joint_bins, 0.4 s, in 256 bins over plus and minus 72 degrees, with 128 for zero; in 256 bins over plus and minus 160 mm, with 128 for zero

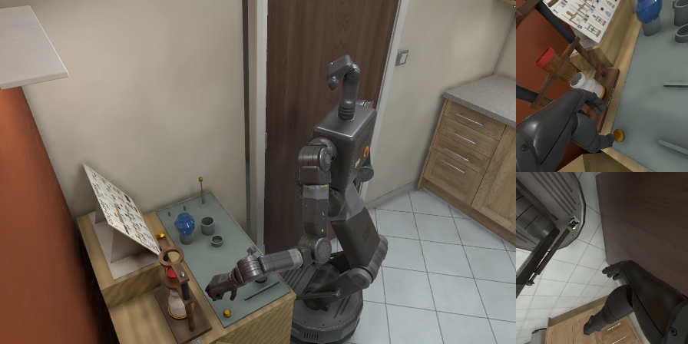R joints -15 8 -30 100 -16 -115 21, 91 -196 717, -81 -41 -42, 54 -26 -80, 96, tips 15 -12 123, 21 106 124, 4 106 125, -13 107 122, -28 104 102. L joints -21 25 76 93 55 -84 -44, 122 667 886, 0 -1 -100, -95 -32 0, 48, tips 15 -15 125, 24 -79 125, 6 -78 125, -9 -41 66, -21 -39 59. Torso joints 383. Base. Camera -422 1314 2055, 42 -68 -59, -85 -53 0

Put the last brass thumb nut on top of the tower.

128 128 128 128 128 128 128 255 128 128 128 128 128 128 128 128 128 128 128 128 128 128 128 128 126 128 120 129 134 120 127 128 128 128 128 128 128 128 128 128 128 128 128 128 128 128 128 128 128 128
